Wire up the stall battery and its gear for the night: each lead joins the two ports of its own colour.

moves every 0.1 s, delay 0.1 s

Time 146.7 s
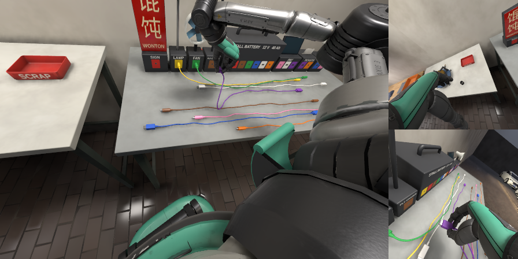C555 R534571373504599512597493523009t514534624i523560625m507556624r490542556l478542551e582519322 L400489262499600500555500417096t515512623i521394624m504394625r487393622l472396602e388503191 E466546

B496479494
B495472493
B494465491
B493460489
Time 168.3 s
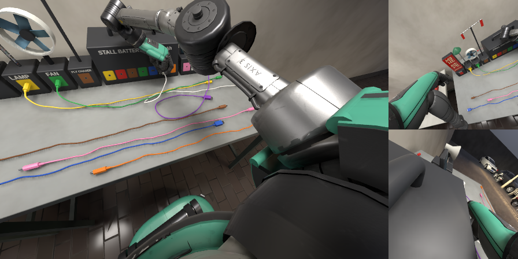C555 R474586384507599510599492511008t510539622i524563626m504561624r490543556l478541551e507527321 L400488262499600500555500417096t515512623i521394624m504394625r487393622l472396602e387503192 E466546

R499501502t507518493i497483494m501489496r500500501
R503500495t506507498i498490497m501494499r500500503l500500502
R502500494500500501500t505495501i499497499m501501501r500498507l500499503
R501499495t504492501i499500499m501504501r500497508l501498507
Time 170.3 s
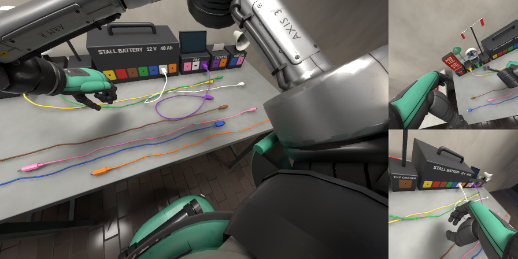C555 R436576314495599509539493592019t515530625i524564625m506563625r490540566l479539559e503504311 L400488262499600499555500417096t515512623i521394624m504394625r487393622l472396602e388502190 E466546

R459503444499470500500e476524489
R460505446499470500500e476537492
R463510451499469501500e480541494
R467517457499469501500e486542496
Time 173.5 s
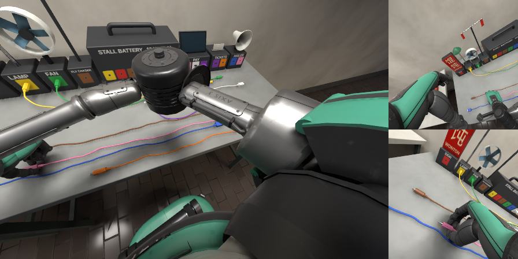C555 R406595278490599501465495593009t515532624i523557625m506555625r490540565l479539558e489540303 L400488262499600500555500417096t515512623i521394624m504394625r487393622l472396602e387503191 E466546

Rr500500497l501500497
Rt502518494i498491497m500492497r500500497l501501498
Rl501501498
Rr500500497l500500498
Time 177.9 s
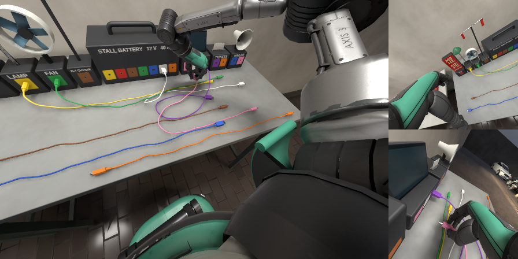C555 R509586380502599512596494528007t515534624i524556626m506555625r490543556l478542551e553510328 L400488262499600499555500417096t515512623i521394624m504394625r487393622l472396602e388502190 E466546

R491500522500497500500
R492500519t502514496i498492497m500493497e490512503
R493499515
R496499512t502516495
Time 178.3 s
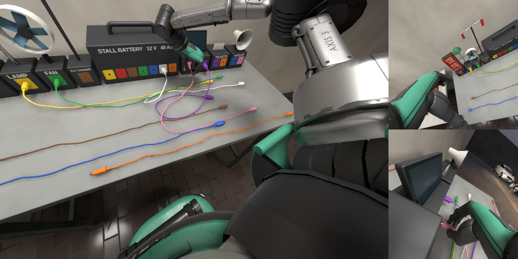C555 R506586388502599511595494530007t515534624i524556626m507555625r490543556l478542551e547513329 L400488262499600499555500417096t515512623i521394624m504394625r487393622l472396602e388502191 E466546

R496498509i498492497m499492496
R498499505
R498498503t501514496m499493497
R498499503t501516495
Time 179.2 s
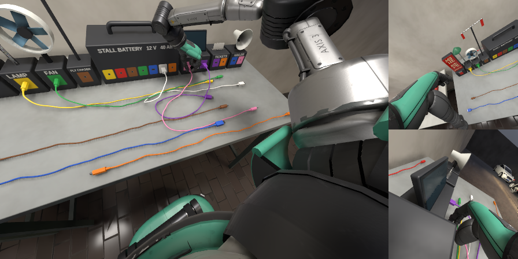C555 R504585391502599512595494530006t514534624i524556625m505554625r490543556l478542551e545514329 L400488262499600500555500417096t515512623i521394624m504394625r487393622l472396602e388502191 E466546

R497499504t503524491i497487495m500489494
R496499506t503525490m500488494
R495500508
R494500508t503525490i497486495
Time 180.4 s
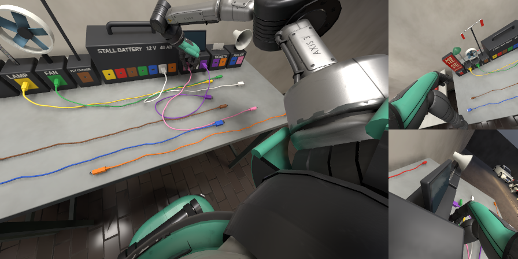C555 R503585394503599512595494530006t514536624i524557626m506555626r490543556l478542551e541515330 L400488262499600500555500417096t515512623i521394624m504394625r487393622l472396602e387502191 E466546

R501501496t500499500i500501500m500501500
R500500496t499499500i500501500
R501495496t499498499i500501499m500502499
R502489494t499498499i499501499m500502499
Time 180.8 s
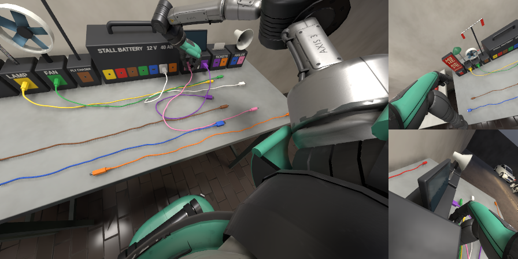C555 R504584392502599512595494531010t514534624i524560626m506558626r490543556l478542551e544514329 L400488262499600499555500417096t515512623i521394624m504394625r487393622l472396602e388502190 E466546

R504481486500499500500t500495500i499506499m500507500r500499501l500499501
R504478474500497500500t501497500i500506500m500506500r500499502l500500503
R498479459500491500500t501498501i500503500r500499505l500498505
R489484447500485499500r500499504l500499503
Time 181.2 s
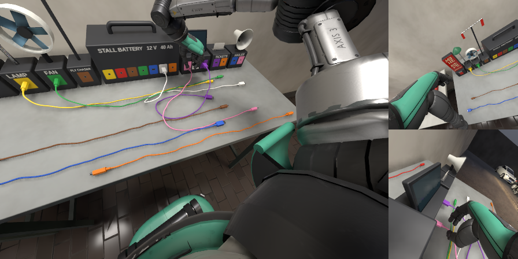C555 R504576382501599513593495536019t514530624i523565626m506564625r490542558l478541554e553509327 L400488262499600499555500417096t515512623i521394624m504394625r487393622l472396602e388502190 E466546

R480492442499481499500i500499500r500499506l501498505
R473498441499478499500r500499505e504487495
R471501442499476499500r500499505l501499503
R470501442499476499500r500500502l500500502
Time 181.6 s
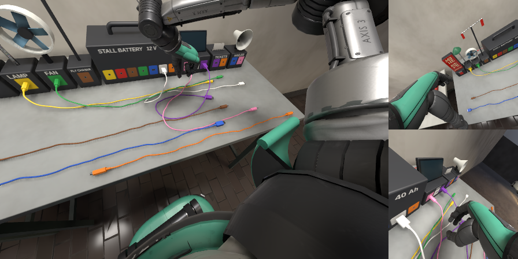C555 R494575358498599513578494562019t514530625i523564626m506564625r490540565l479539559e556504325 L400488262499600500555500417096t515512623i521394624m504394625r487393622l472396602e388502190 E466546

R471503442499476500500r500500501
R470502442499476500500
R470501442499476500500
R470501442499476499500
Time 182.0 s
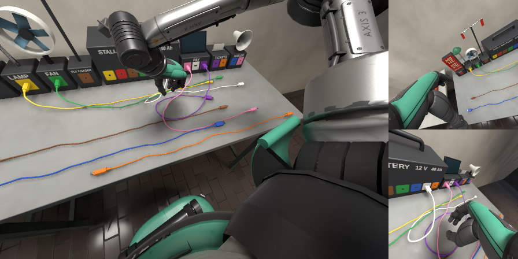C555 R482576334495599511552494585019t514530625i523564626m506564625r490540566l478539560e549501325 L400489262499600499555500417096t515512623i521394624m504394625r487393622l472396602e387503190 E466546

R471502442499476499500e469491495
R471502442499476499500e466490493
R470502443499476500500e464492491
R470502443499476500500
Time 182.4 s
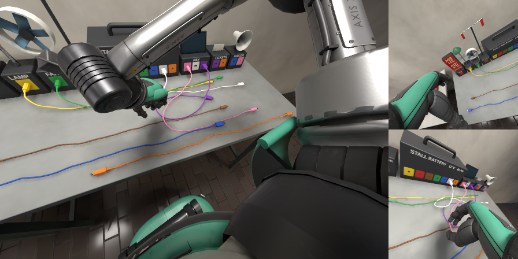C555 R469576311492599508521493598019t514530625i523564626m506564625r490540566l478539560e535498322 L400489262499600499555500417096t515512623i521394624m504394625r487393622l472396602e388503190 E466546

R470503443499476500500
R471505444499475500500
R473511448499474500500
R476517454499474500500
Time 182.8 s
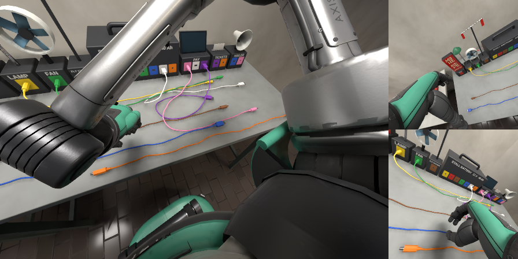C555 R458579287491599505485494599019t514530625i523564626m506564625r490540566l478539560e519497317 L400488262499600499555500417096t515512623i521394624m504394625r487393622l472396602e388502191 E466546

R482520467499478500500
R488518479499483500500
R494511490499490500500
R498504497
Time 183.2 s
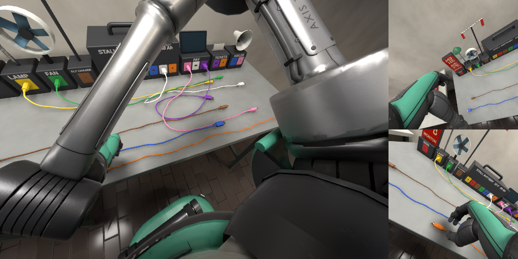C555 R452586277491600501461495592019t514530625i523564626m506564625r490540566l478539560e511500314 L400488262499600499555500417096t515512623i521394624m504394625r487393622l472396602e388502190 E466546

hold
hold
hold
R496509500500499500500
R492517500500498501500
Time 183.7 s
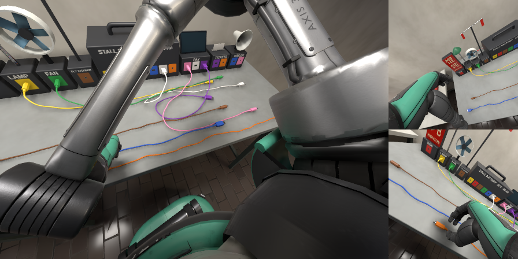C555 R452586277490600501461495592019t514530625i523564626m506564625r490540566l478539560e511501314 L400488262499600499555500417096t515512623i521394624m504394625r487393622l472396602e388502190 E466546

R492520501501498501500
R494517501
R497513500500499500500
R498509500
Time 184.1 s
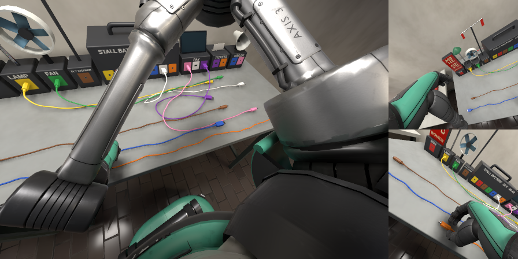C555 R449594277490599501459494591019t514530625i523564626m506564625r490540566l478539560e507505313 L400488262499600499555500417096t515512623i521394624m504394625r487393622l472396602e388502190 E466546

R499505500
Rt501500500
Rt502500500
hold
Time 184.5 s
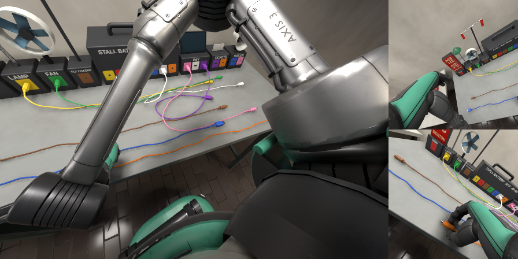C555 R448595277490599501458495591018t514530624i523564626m506564625r490540566l478539560e506505314 L400488262499600500555500417096t515512623i521394624m504394625r487393622l472396602e387503191 E466546

Rt502502500i500496500m500497500
Rt501504500i500494500m500495500
Ri500494500
Rt501504500i500494499m500495500
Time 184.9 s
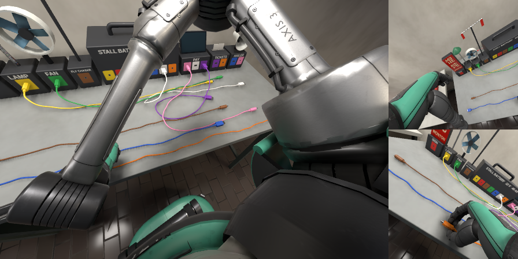C555 R448595277490599501458495591014t514531624i524560626m506560625r490540566l478539560e506505314 L400488262499600500555500417096t515512623i521394624m504394625r487393622l472396602e387503191 E466546

Rt501505500i500494500m500495500
Rt501501500i500499500m500495500
Rm500497500
Rt502509498i499496498m500498498l501500499
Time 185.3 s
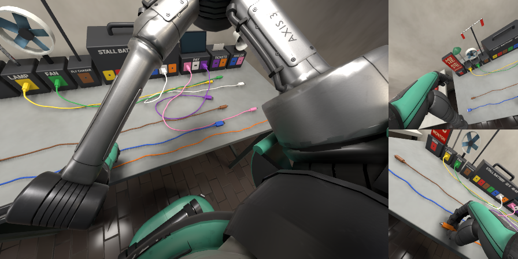C555 R448595277490599501458495591010t514531625i524556626m506556626r490540566l478539560e506505314 L400488262499600500555500417096t515512623i521394624m504394625r487393622l472396602e387503191 E466546

Rt503517495i499492497m500495497r500500497l501500497
Rt503522493i498490496m500493496
Rt503520493r500500497
Rr500500497l501500497
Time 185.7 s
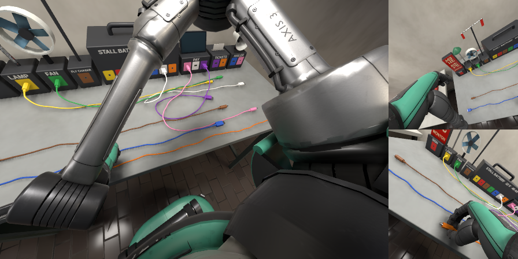C555 R448595277490599501458495591007t514533624i524555625m506555625r490540563l479539557e506505314 L400488262499600500555500417096t515512623i521394624m504394625r487393622l472396602e387503191 E466546

Rm499493497
Rr500500497
Rr500500497l500500498
R500502501501501500500
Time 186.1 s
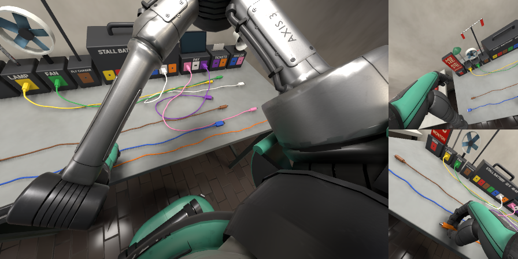C555 R448595277490599501458495591007t514533624i524555625m506555625r491540560l479539554e506505314 L400488262499600500555500417096t515512623i521394624m504394625r487393622l472396602e387502191 E466546

R501493502501506500500
R502482503500512501500i498490497r499501498l500501498
R503467504500519502500
R506457507500524503500e507481495
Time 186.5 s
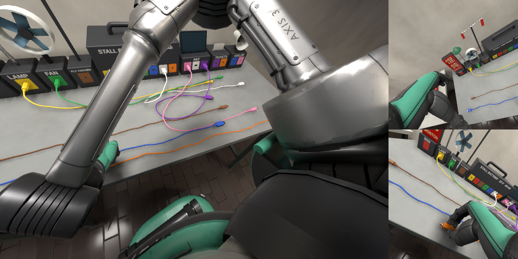C555 R449588278488599503473494596007t514534624i524555626m506555625r490540557l479540552e507503313 L400488262499600499555500417096t515512623i521394624m504394625r487393622l472396602e388502190 E466546

R511455514500528503500e511483498
R515459524500531502500i498490495r500502499l500501499e517485503
R522468536500532502500
R527475544500531502500e533484509
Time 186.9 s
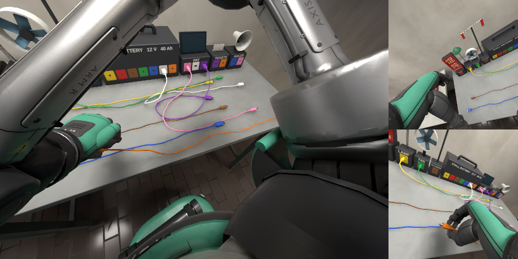C555 R455572288487599508515494599006t513534624i524555625m506555625r490542556l478541551e514497314 L400489262499600500555500417096t515512623i521394624m504394625r487393622l472396602e388503191 E466546

R531481550500531503500e539474502
R533485553500531502500e540476501
R534492555499529501500e539491507
R534499556499526500500
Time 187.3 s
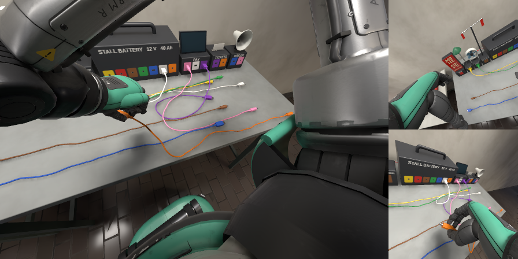C555 R468566309488598513555496583006t513534624i525555625m506555625r490542556l478541551e530490316 L400488262499600500555500417096t515512623i521394624m504394625r487393622l472396602e388503191 E466546

R533507556499523500500
R533512556500521499500
R533514555499520498500
R533514555499519498500
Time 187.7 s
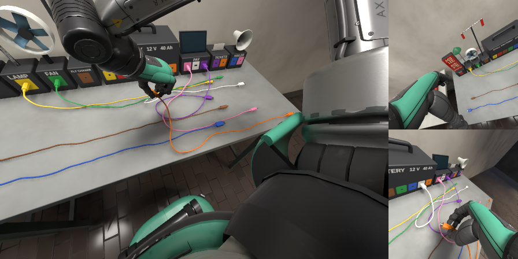C555 R482570332493599514578497562006t513534624i525555625m506555625r490542556l478541551e543495322 L400488262499600499555500417096t515512623i521394624m504394625r487393622l472396602e388502190 E466546

R532515555499519499500e519513507
R531517555500520499500e513515507
R525522550500521498500e503522510
R517527544499521498500e491523510
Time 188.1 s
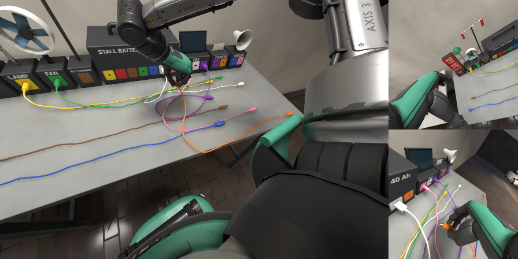C555 R495577354499599513593496537006t513534624i525555625m506555625r490542556l478541551e549502325 L400488262499600500555500417096t515512623i521394624m504394625r487393622l472396602e387502190 E466546

R506526533499516499500e484520508
R497521522500509500500e482514505
R495511510501504500500e488507502
Re494503501
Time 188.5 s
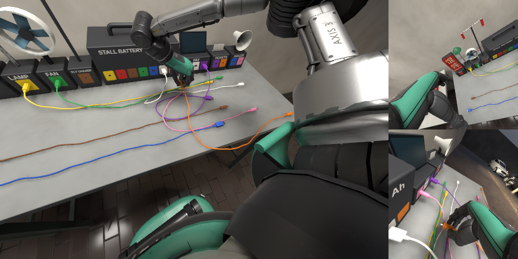C555 R496586365503599512598495522006t513534624i525555625m506555625r490542556l478541551e543509327 L400489262499600499555500417096t515512623i521394624m504394625r487393622l472396602e388503190 E466546

hold
hold
hold
hold
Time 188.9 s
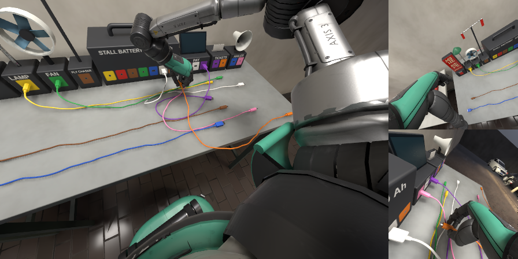C555 R495586365502599513598495521006t513534624i525555625m506555625r490542556l478541551e543509328 L400489262499600499555500417096t515512623i521394624m504394625r487393622l472396602e387503190 E466546

hold
R496499510
R492499520
R490500525
R489500525
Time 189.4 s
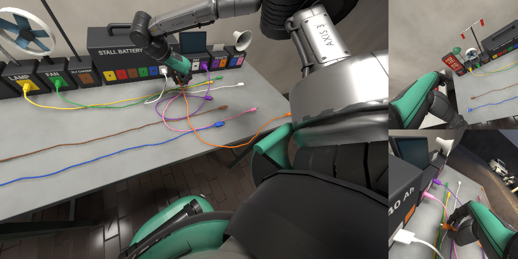C555 R493586370502599512598495521006t513534624i525555625m506555625r490542556l478541551e539511328 L400489262499600499555500417096t515512623i521394624m504394625r487393622l472396602e387503190 E466546

R490500525
R490499524500499500500
R492499521
R493499516
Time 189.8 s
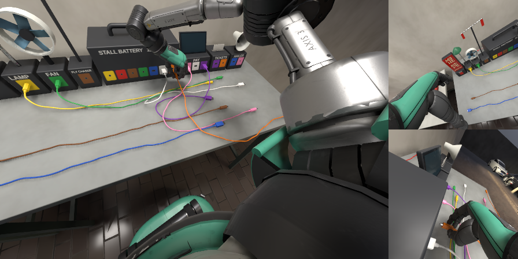C555 R489586380503599512597495522006t513534624i525555625m506555625r490542556l478541551e532514328 L400489262499600499555500417096t515512623i521394624m504394625r487393622l472396602e387503190 E466546

R495500512
R496499508
R498499505
R498498503
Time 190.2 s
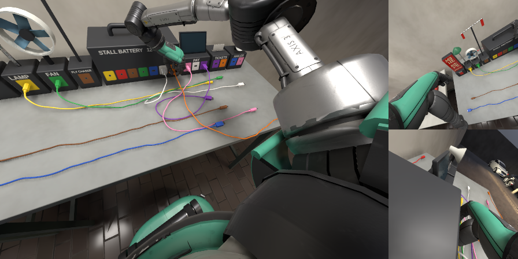C555 R487586385503599512597495522006t513534624i525555625m506555625r490542556l478541551e528516327 L400489262499600499555500417096t515512623i521394624m504394625r487393622l472396602e387503190 E466546

R497498504
R497499505
hold
Rt505518494i497490497m500491496r500501500
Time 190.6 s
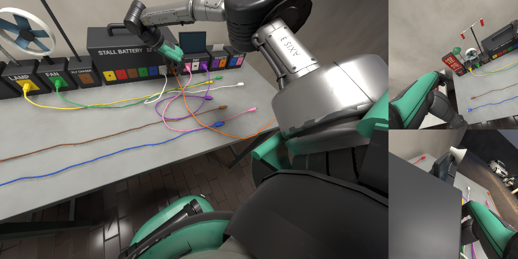C555 R487586386503599511597494522006t512534624i524555625m505556625r490542556l478541551e527517327 L400489262499600500555500417096t515512623i521394624m504394625r487393622l472396602e387503191 E466546

hold
hold
hold
hold
